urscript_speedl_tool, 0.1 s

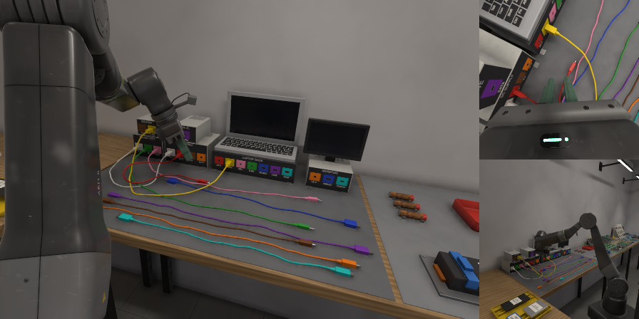R -139 309 716, 41 90 12, 28 0 -96, 18. Base. Camera 392, 2 40 92, 100 -6 0

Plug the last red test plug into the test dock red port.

speedl(in_tool([0.032, 0.031, 0.027, -0.33, 0.00, 0.72]), a=5)
rq_move(214)
set_base([0.000, 0.000, 0.00])
